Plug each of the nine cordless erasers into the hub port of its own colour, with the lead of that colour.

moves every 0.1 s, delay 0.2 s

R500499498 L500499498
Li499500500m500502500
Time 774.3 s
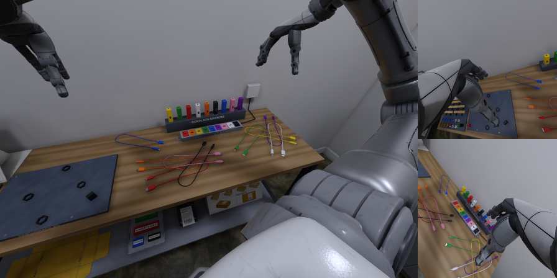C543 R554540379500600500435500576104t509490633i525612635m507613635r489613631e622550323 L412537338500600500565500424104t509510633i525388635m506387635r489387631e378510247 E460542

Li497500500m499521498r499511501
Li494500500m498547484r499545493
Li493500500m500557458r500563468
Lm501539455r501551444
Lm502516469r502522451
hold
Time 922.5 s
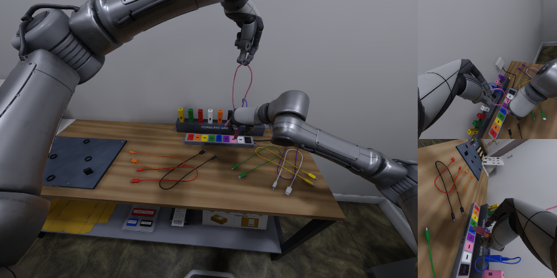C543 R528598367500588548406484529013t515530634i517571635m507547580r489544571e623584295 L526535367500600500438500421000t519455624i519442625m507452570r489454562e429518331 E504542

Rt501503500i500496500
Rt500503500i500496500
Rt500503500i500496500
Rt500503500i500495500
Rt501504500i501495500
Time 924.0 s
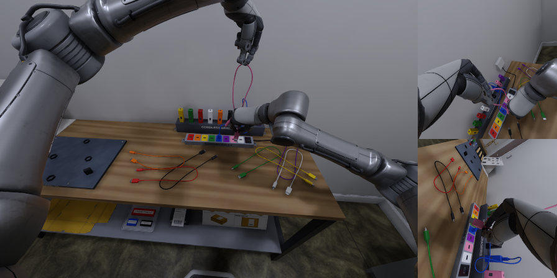C543 R528598367500588548406484529000t518545632i522555633m507548572r489544564e623585295 L526535367500600500438500421000t519455624i519442625m507452570r489454562e429518331 E504542

Rt500500502i497501502
Rt501505500i500496500
Rt501506500i501494499
Rt501506500i501494499
Rt501511496i502488496m500500499
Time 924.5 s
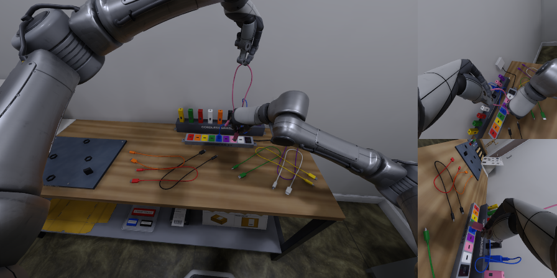C543 R528598367500588548406484529000t517545636i518557636m507547580r489544571e623585295 L526535367500600500438500421000t519455624i519442625m507452570r489454562e429518331 E504542

Rt502520492i503481492m500500498r500500498
Rt501512494i502487495
Rt499497498i499502499m499500500r500499500
Rt498486500i497513500m500500502r500500502
Rt498486500i498515500
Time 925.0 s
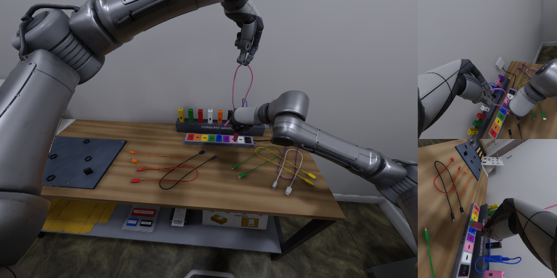C543 R528598367500588548406484529000t517544634i519556636m507547579r490544570e623585295 L526535367500600500438500421000t519455624i519442625m507452570r489454562e429518331 E504542

Ri498511500r500500501
hold
hold
hold
hold
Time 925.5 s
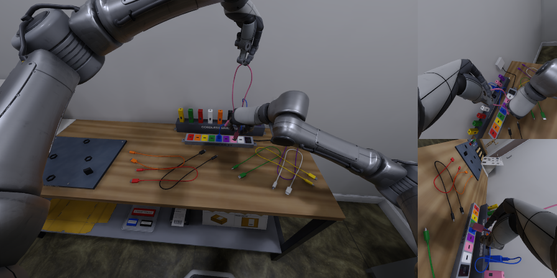C543 R528598367500588548406484529012t515530634i516570635m507547581r490543572e623585295 L526535367500600500438500421000t519455624i519442625m507452570r489454562e429518331 E504542

hold
hold
hold
hold
hold
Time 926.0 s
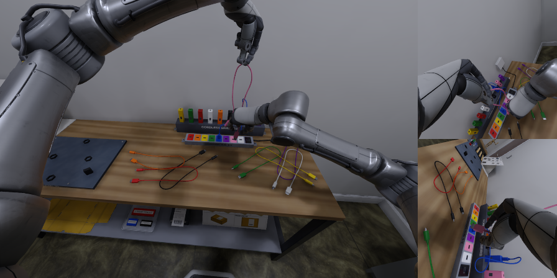C543 R528598367500588548406484529012t515530634i516570635m507547581r490543572e623585295 L526535367500600500438500421000t519455624i519442625m507452570r489454562e429518331 E504542

hold
hold
hold
hold
R498500498
R498500496500500499500
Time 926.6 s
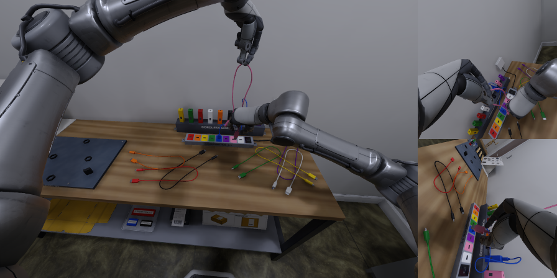C543 R528598367500588548406484529012t515530634i516570635m507547581r490543572e623585295 L526535367500600500438500421000t519455624i519442625m507452570r489454562e429518331 E504542

R498501495
R498500495
R498500497
hold
R499500499
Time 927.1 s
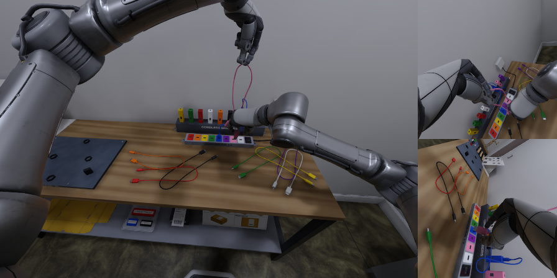C543 R527598366501588548405485529012t515530634i516570635m507547581r490543572e623585295 L526535367500600500438500421000t519455624i519442625m507452570r489454562e429518331 E504542

hold
hold
hold
R499498500t501504500i500497500
R500498501t501506500i500496500
Ri500496500
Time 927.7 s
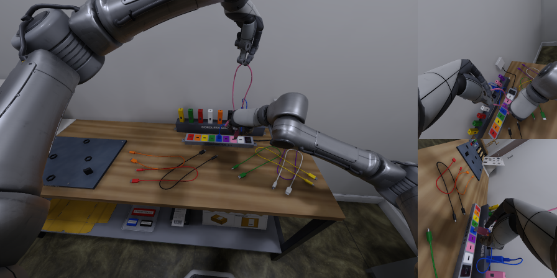C543 R527599366501588548405485529011t515531634i516569635m507547581r490543572e623585295 L526535367500600500438500421000t519455624i519442625m507452570r489454562e429518331 E504542

Rt501505500i501495500
Rt500501500i500499500
Rt501507498i501493498m500500498r500500499
Rt502517495i503484495m500500496r500500497
Rt502522492i503479492r500500497
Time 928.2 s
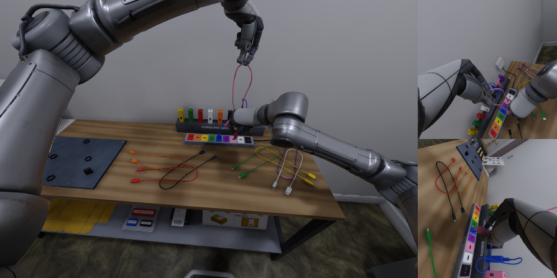C543 R528598366501588548405485529004t516536635i517566636m507547580r490543571e623585295 L526535367500600500438500421000t519455624i519442625m507452570r489454562e429518331 E504542

Rt502521492i503480492m500500496r500500497
Rt502520493m500500497r500500497
Rt502520493m500500497r500500497
R499500500t502520493m500500497r500500497 L499500499
R499502504501500499500t502520493m500500497r500501497 L498503501
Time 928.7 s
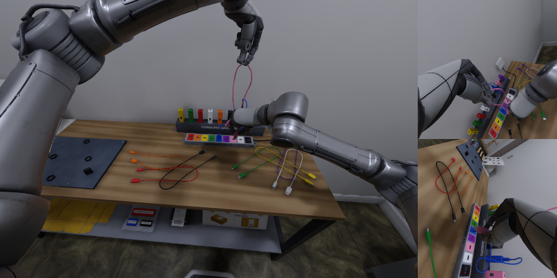C543 R528598366501588548405485529002t516537634i517565635m507547574r490543566e623585295 L526535367500600500438500421000t519455624i519442625m507452570r489454562e429518331 E504542

R500505509502499499500t502520493m500500497r500501497 L497508504
R501509515505498498500t502521493m500500497r500501497 L496513507
R502513520507497497500t502520493m500500497 L495519510
R502518525510496495500t502520493m500501498r499501498 L494525513
R503521527513495494500t502520493m500501498 L493531515
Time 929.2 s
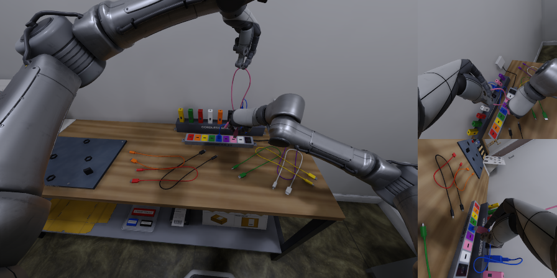C543 R528602373502585553404486526002t516537634i517564635m507547570r490545562e622587296 L525541371500600500438500421000t519455624i519442625m507452570r489454562e428522332 E504542

R503523526514494494500t502520493r500502499 L493534515
R503523523515493494500t502520493 L493536514
R502523520515493493500t502520493 L494536512
R501524517514494493500t502520493 L494536510e495522503
R501521514512495495500t502520493 L496531507e496519502
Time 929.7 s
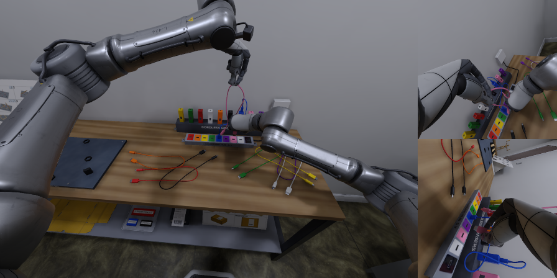C543 R530613387503570571401492512003t516537634i517564635m507548568r489547560e619594294 L522558378500600500438500421000t519455624i519442625m507452570r489454562e424534333 E504542

R501518510510496496500t502520493 L497525504e496515501
R500515506507497497500t502520493 L498518501
R500512504504499498500t502520493 L499512500
R500506502t502520493 L499506499
R500501500501500500500t502520493
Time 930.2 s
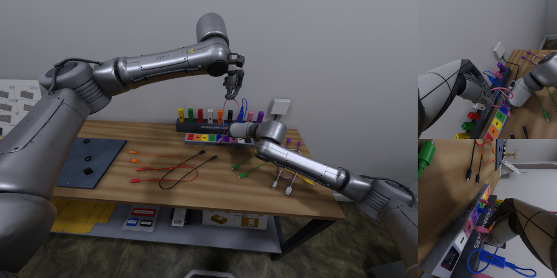C543 R531623393503558581400498506003t516537634i517564635m507548568r489547560e617600292 L521571381500600500438500421000t519455624i519442625m507452570r489454562e422540334 E504542

Rt502520493
Rt502520493
R499499499t502520493
Rt502520493
R499500499t502520493
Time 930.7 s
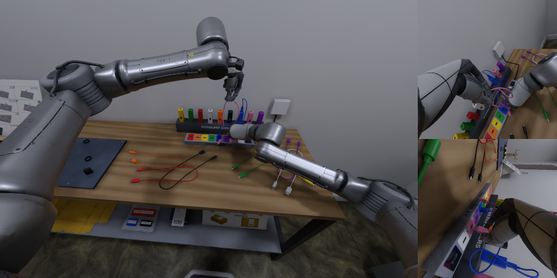C543 R531623393503558582400497505003t516537634i517564635m507548568r489547560e617601292 L521571381500600500438500421000t519455624i519442625m507452569r489454562e422541334 E504542

R499502499t502520493
R499504499500500501500t502520493
R499504499t502520493
R500503499t502520493
R500503499t502520493
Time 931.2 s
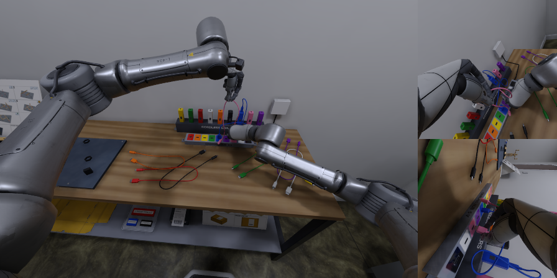C543 R530624393502558582400496505003t516537634i517564635m507548568r489547560e616602291 L521571381500600500438500421000t519455624i519442625m507452569r489454562e422541334 E504542

R499502498t502520493
R499501496t502520493
R499501495t502521493
R499501495t502521493
R499502495t502520493
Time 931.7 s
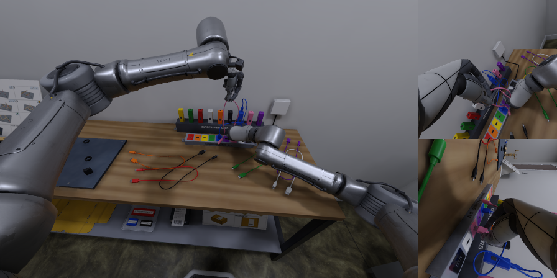C543 R530625392502557582400496505003t516537634i517564635m507548568r489547560e616603291 L521571381500600500438500421000t519455624i519442625m507452569r489454562e422541334 E504542

R499504496t502521493
R499504498t502521493
R499504499t502521493
Rt502521493
Rt502521493
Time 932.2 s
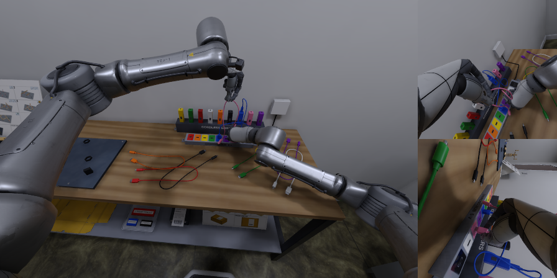C543 R530625392502557582400496505003t516537634i517564635m507548568r489547560e616603290 L521571381500600500438500421000t519455624i519442625m507452570r489454562e422541334 E504542

Rt502521493
R499504498500501500500t503530487i505472487
R499506498500502499500t505536483i507467483
R499508498499502499500t505536483i507466483
R500510498t504535483
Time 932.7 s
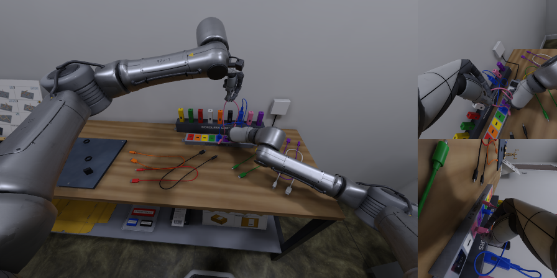C543 R530625392503556582400496507002t516538634i517564635m507548568r489547560e616605290 L521571381500600500438500421000t519455624i519442625m507452569r489454562e422541334 E504542

R500511499t505535483
R500512499t504535483
R500511499t504535483
R500512499t504535483
Rt504535483
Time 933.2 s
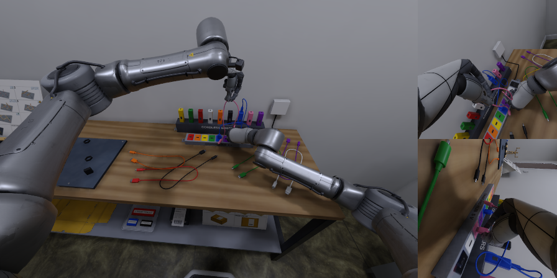C543 R531628391504557582400497507002t517538634i517564635m507548568r489547560e615606289 L521571381500600500438500421000t519455624i519442625m507452569r489454562e422541335 E504542

Rt504535483
R500505499t504535483
R499503499t504535483
R499502499t504535483
Rt504535483
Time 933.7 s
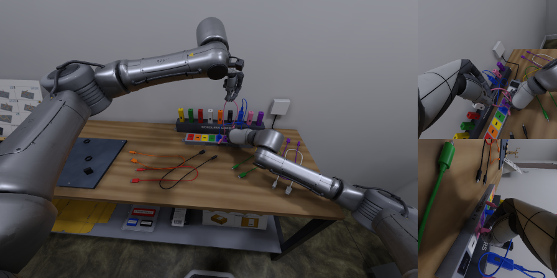C543 R530627391504557582400497508002t517538634i517564635m507548568r489547560e615606289 L521571381500600500438500421000t519455624i519442625m507452570r489454562e422541334 E504542

Rt504535483
Rt504535483
Rt504535483
R499502499t502519493i503481493
R499501499t500501500i500499500
R499500499t500499500i500501500
hold
R499498500t500500499i500500499
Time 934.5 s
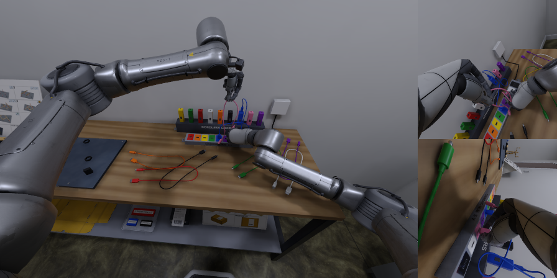C543 R530627391505557582400497508005t516536635i517566636m507548568r489547560e615606289 L521571381500600500438500421000t519455624i519442625m507452570r489454562e422541334 E504542

R499494500i500501500
R499490499t499496500i499505500m500500501
R499489499t499494500i499506500m500500502r500498505
R500489499t499495500i500504500m499499508
R500490500t500498500i501500500m499499505r500499506
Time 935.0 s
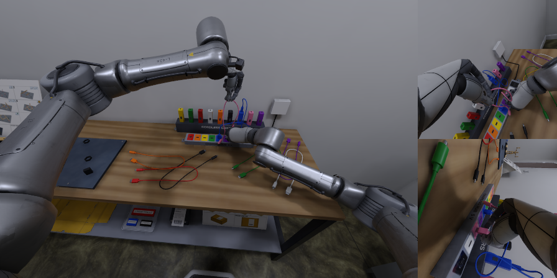C543 R530625391504558582400497508011t516532634i516571635m507548569r489546561e616604290 L521571381500600500438500421000t519455624i519442625m507452570r489454562e422541334 E504542

R500492500i500498500m500498505r500499506
R499495499m500498504r500499505
Rm500499504r500499504
hold
Rm500501502
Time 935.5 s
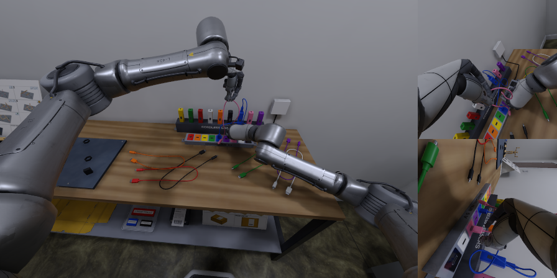C543 R530622391505558582400497508012t515530634i516571636m507545577r489544571e616602291 L521571381500600500438500421000t519455624i519442625m507452570r489454562e422541334 E504542

R499500500t500503500i500496500m500502503
R498501501t501504500i501495500
R497501501t501504500i501494500
Rt501504500i501495500
Ri500495500
Rt500503500i500495500
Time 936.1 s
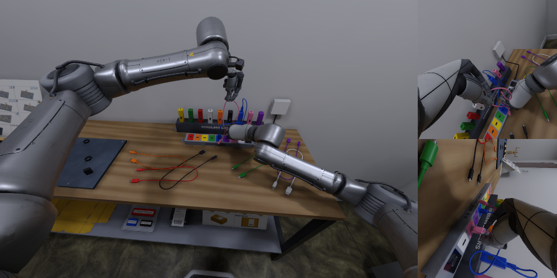C543 R530622392505558582400497508006t516534634i517565636m507547580r489544571e615603291 L521571381500600500438500421000t519455624i519442625m507452569r489454562e422541334 E504542

Rt500503500i500494500
Rt501504500i501494500
Rt500499500
Rt500506498i501492497m500500499r500500499
Rt501512496i502487494m500500496r500500497
